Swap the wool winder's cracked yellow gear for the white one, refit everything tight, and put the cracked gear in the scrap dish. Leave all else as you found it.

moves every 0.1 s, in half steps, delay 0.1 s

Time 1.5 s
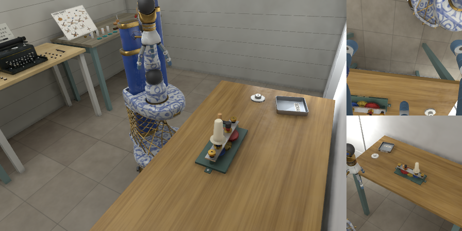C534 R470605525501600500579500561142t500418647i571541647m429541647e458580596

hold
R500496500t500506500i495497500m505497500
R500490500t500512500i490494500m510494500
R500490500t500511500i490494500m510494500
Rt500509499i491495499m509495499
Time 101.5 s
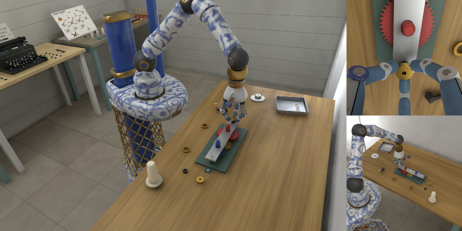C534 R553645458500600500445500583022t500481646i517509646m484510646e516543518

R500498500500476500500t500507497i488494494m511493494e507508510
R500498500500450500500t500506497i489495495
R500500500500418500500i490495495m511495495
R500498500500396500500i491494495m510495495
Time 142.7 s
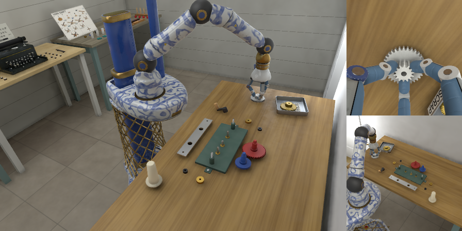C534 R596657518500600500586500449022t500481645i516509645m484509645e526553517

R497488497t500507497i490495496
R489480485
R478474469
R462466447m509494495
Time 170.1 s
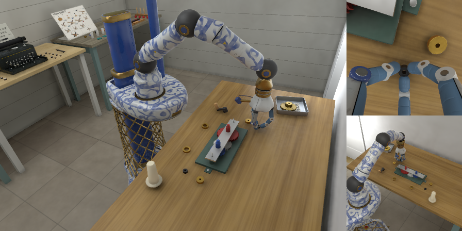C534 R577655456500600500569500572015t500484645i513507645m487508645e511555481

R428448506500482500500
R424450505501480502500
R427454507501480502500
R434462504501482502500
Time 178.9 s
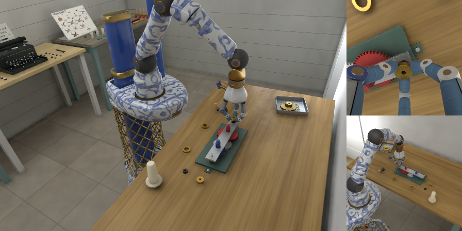C534 R553645458501600500600499500021t500480645i516509645m486509645e493536488

R496500501501618502500
R496500501500618500500
R499500503500618500500
R499500503500616500500
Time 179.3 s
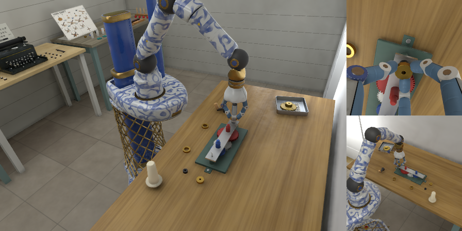C534 R553645457501600500564499423021t500480645i516509645m486509645e496535493

R499500503500618500500
R499500503500616500500i485491491m514487490
R499500503500616500500
R501500502500616500500
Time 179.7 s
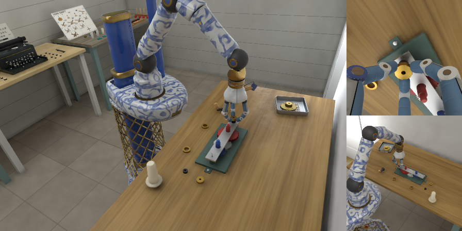C534 R552645457501600500483500402021t500480645i516509645m485509645e500535498

R501500502501618502500
R501500502501618502500
R503500501498618501500
R503500501498616501500
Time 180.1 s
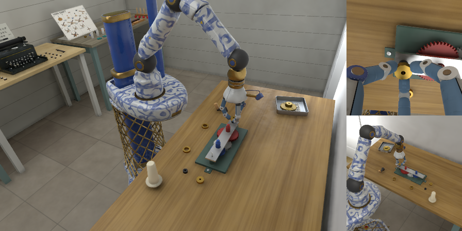C534 R552645458500600500413500451021t500480645i515509645m485509645e503536502

R503500501498616501500
R502500499498616501500
R502500499500618500500
R504500499500614500500t500509496i489493494m511490493e529514531
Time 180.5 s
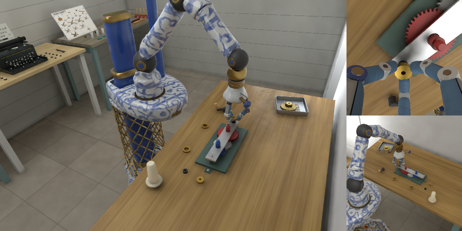C534 R552645458500600500411500545021t500480645i515510645m485509645e509538509

R503500497498592501500t500503499i496498498m504497498e535520539
R501500497498562501500t500499500i501500500m499500500e549532554
R501500497500512500500t500498500i501500500m499500500
R502500499500462500500t500498500i501500500m499499500e506506506
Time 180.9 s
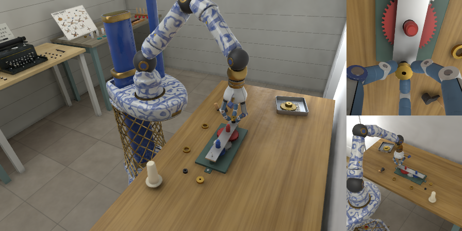C534 R553645458500600500440500580024t500480645i517511646m484511646e515542516

R499500498500422500500t500498500m499499500
R500496500500396500500t500499500i500499499
R500492500500384500500m500500499
R499490498500382500500
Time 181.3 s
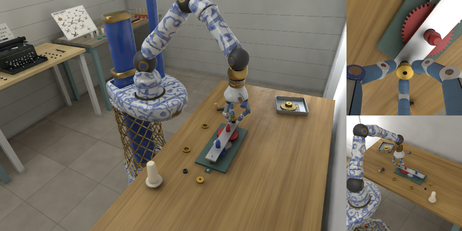C534 R553645458500600500405500531027t500478645i518511645m481510646e513541515

R499488498500382500500m501501499
R500488500500384500500
R500490500500384500500i501501500m499501500
R500494500503384501500t500499501i503501501m497501501
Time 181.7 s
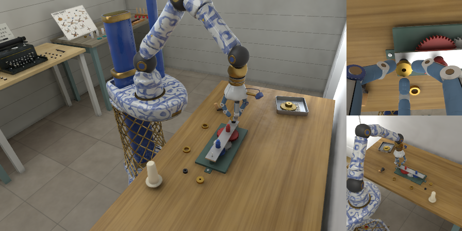C534 R553642458500600499415500447027t500478645i518511645m482511645e508537510

R500498500503382501500t500498501m497501501
R500498500502384499500t500498501i503501501m497501501
R498498501500384500500t500498501i502501501
R500500500500384500500
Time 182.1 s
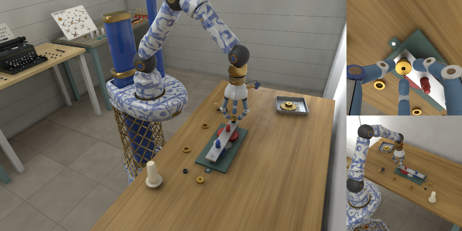C534 R553642457500600500486500401032t500476646i521512646m479512646e503536505

R500500500502382499500
R500500500502382499500
R500500500500384500500m500501500
R500500500500384500500
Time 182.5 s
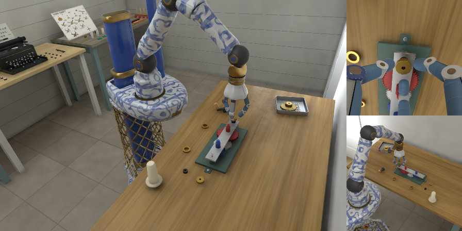C534 R553642458501600500567499426034t500475647i522513646m478512646e500535500

R500500500501382502500
R500500500501382502500
R500500500502382499500e489500485
R498498501502384499500
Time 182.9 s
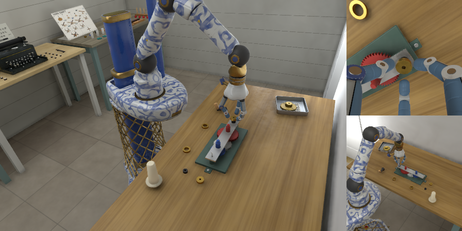C534 R553642457500600500600500504034t500475647i522513646m478513646e497535496

R500498500500384500500
R500500500500384500500
R500500500500382500500
R500500500500384500500
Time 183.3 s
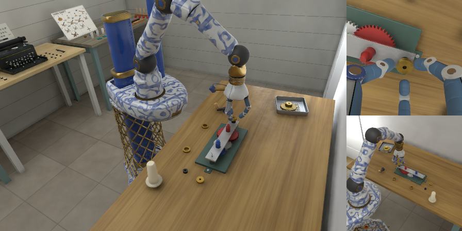C534 R553642457500600500561500579034t500475647i522513646m478513646e494535492

R500502500500384500500
R500504500500384500500
R500506500500384500500
R500510500500382500500
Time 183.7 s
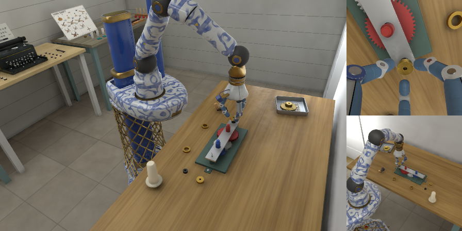C534 R553643457500600500479500598034t500475647i522513646m478513646e491536487

R500510500500382500500
R498510501502388499500t500503500i498499500m501499500
R498508501502408499500t500506500i496498500m503498500e475520455
R500506500500434500500e471524448
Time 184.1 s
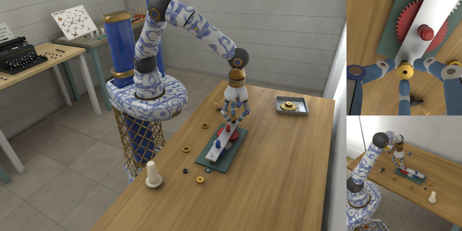C534 R553645458500600500413500550032t500477647i521512646m479513646e488539480

R501502497499464498500i496498500m503498500
R500500500t500502499i498499499m501499499
Rt500506497i493496497m507496497
Rt500511495i487492493m513492493
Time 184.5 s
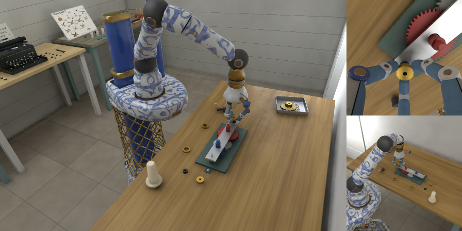C534 R553645457501600500404501528025t500481646i518511646m481511646e484542473

R500500500500504500500m513493494
R500500500500524500500e495506491
R500498500500550500500t500508496
R500498500500582500500i488494494m511493495
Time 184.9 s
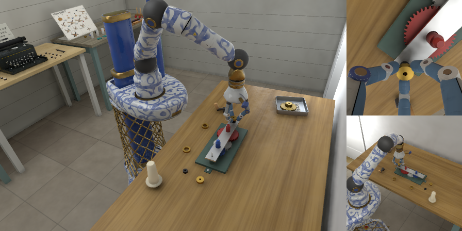C534 R553645457501600500408501540022t500483646i517509646m483510645e483542473

R500500500501606502500t500509496i487494493m512492494
R500500500501614502500t500511495i484493492m514491493
R500498500500616500500t500512494i482492491m515491492
R501498502500616500500t500513494i482491490m515490491
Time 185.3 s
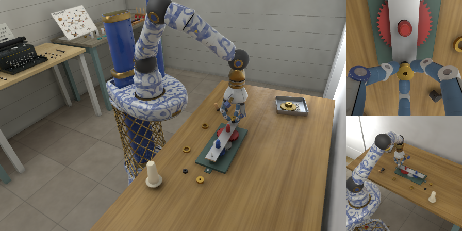C534 R553645457500600500462500592021t500483645i517509646m483510645e487540477

R501500502500618500500i481491490m515490492
R501500502498618501500i481492490
R501498502498616501500
R501498502500616500500
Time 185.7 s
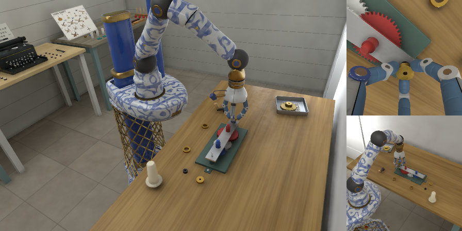C534 R552645457500600500547500588021t500483646i517509646m483509645e490537483

R503500501500616500500
R502500499500616500500
R502500499500616500500
R503500501500618500500
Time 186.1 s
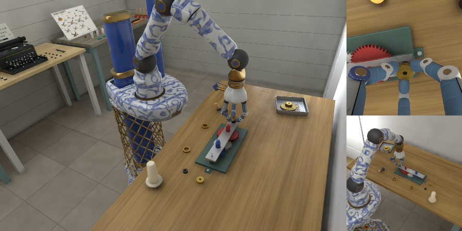C534 R552645458500600500599500511021t500483646i517509646m484509645e495536490

R502500499500618500500
R502500499498618501500
R502500499498618501500
R504500499499616498500i481493490m514492492
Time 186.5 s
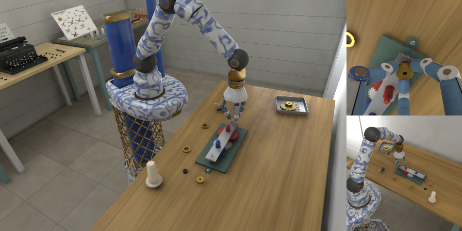C534 R552645458500600500579500438021t500482646i517508646m483509645e497536494

R501500497499616498500t500513494i482494491
R501500497498616501500
R501500497498618501500
R501500497498618501500
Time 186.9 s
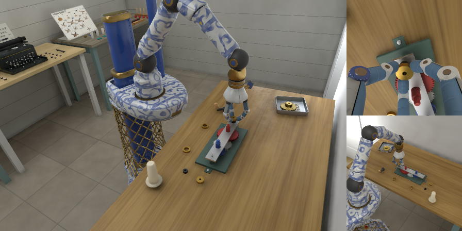C534 R553645458500600500504500400021t500483646i516509646m482509645e501536498

R501500497500618500500
R499500498500616500500
R499500496498616501500i484492492m516493492
R499500498498618501500
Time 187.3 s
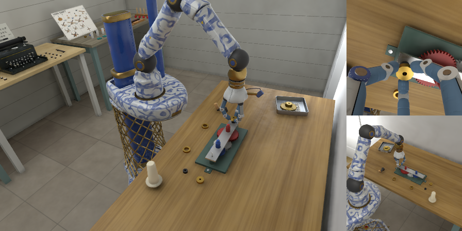C534 R553646458500600501426501433021t500483646i516510646m482509646e504536503

R497500499498618501500
R497500499498616501500
R497500499498616501500t500511495i485493492m514493493
R497500499500616500500
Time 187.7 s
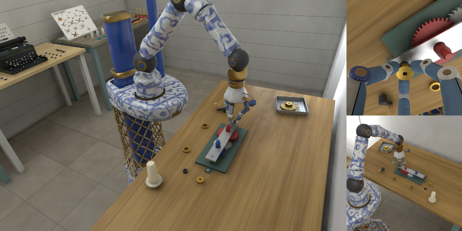C534 R553646458500600500401500513021t500483646i516509646m483510646e508538508

R497500499500614500500t500508496i489495494m510495495
R497500499500594500500t500503499i496498499m504498499e533522538
R498500501501564502500t500499500i501500500m499500500e542530547
R500498500499512503500t500499500i501501500m499500500e529520531
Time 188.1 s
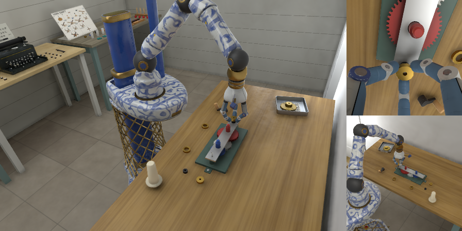C534 R553646457501600500437500577023t500482646i517510646m482510646e514541515

R500500500498462501500t500499500i501501500m499501500
R500498500500420500500t500498500i501501500m498501500
R500496500502394499500t500497500i503501500m498502500
R500492500502384499500t500497500
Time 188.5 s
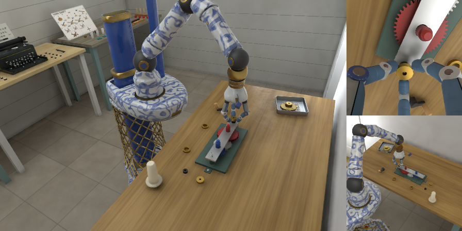C534 R553645457500600500414500550028t500480646i519511646m480511646e515542517

R498490501500384500500t500496500i502501500
R500488500500382500500i501501500
R500488500500382500500t500498500i501501500
R500490500502384499500
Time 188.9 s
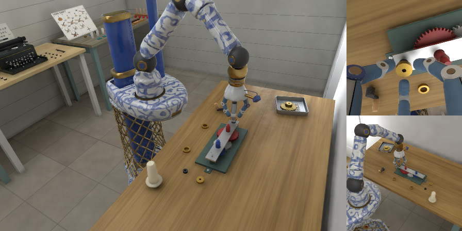C534 R553643458500600500406500466033t500476646i521512646m478512646e510538511

R500492500502384499500
R500496500500384500500
R500498500500382500500
R500500500500382500500
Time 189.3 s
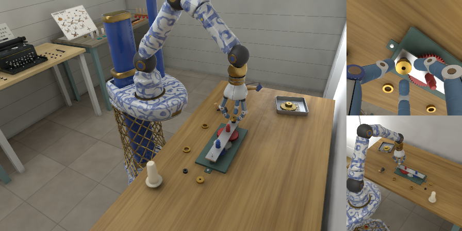C534 R553642458500600500465500406034t500475646i522513646m478512646e505535506

R500500500501384502500
R500500500503384501500
R500500500502384499500
R499500498502384499500
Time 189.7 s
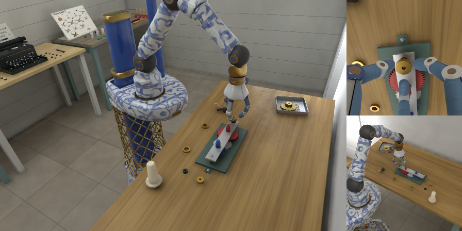C534 R553642458500600500550500413034t500475646i522513646m478512646e501535502

R500500500500384500500
R500500500500382500500
R500498500500382500500
R500500500502384499500
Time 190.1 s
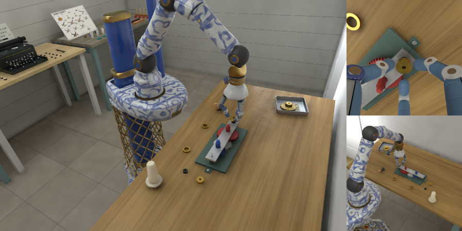C534 R553642457500600500598500482034t500475646i522513646m478512646e498534497

R500500500503384501500
R500500500500384500500
R500500500500384500500
R498500501500384500500
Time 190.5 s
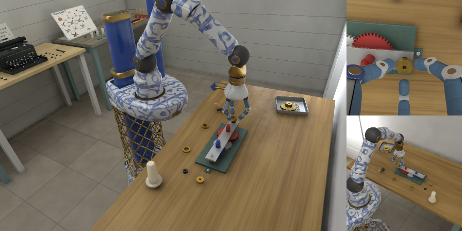C534 R553642457500600500577500563034t500475646i522513646m478512646e494535492

R500500500500382500500
R500500500500382500500e488504483
R500504500500384500500
R500508500500384500500
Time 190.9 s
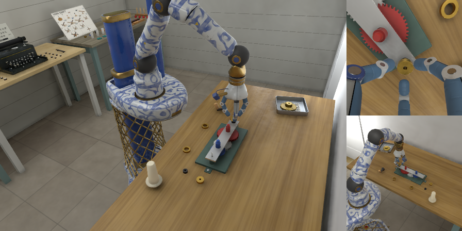C534 R553642457500600500501500600034t500475646i522513646m478512646e491535488

R500510500500382500500
R500510500502382499500
R499510503502388499500t500502500i498499500m502499500
R498508501500408500500t500504500i496498500m504498500e476520457
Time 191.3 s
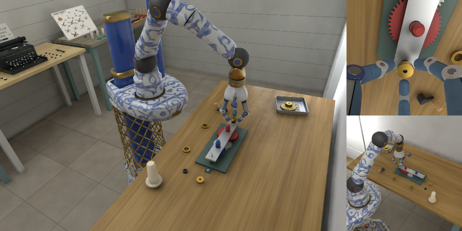C534 R553644457500600500424500565034t500475646i522513646m478512646e488538482

R500506500500434500500t500504500i496498500e472526450
R499502498500464500500t500504500i496498500m504498500
R500500500t500503499i496497498m504498498
Rt500507497i490494495m510494495
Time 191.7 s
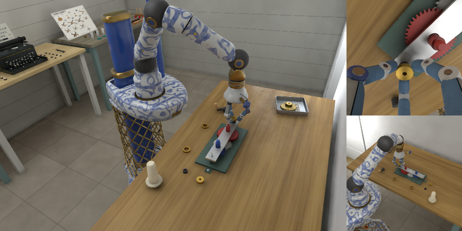C534 R553645457500600500404500528025t500480646i518510646m481510647e484542474

Rt500509496i488493494m513493494
R500500500500504500500m512494494e494504495
R500498500500524500500e493506490
R500498500500550500500m511494495
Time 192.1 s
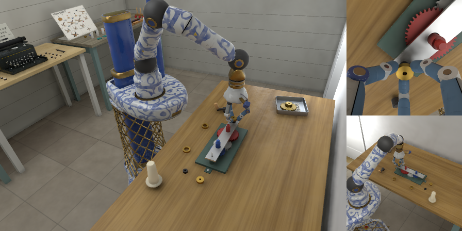C534 R553646458500600500405500531022t500482645i517509646m483509645e484542473

R499500498500582500500
R500500500500606500500
R500500500500614500500t500509496i486494493m512493494
R500500500500616500500t500510495i484493492m514492493
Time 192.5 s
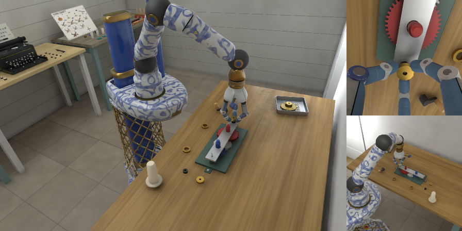C534 R553646457500600500443500582022t500482645i517509646m484509645e486541476

R500498500500616500500t500512494i482492490m515491491
R500500500498618501500
R500500500498618501500
R500498500500618500500m515491492
